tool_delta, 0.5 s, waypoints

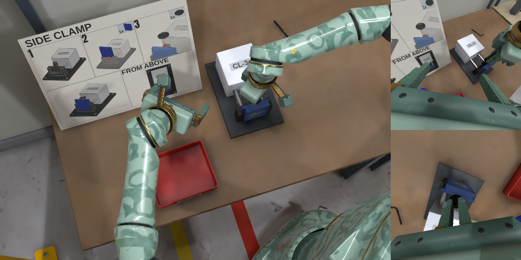R 154 1149 465, 0 100 0, -61 0 -79, 12. L -33 1046 419, 32 70 64, 89 0 -45, 110. Base. Camera 1273, 0 95 31, 100 0 0

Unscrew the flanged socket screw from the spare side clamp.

R499500499500500362488 L500500500
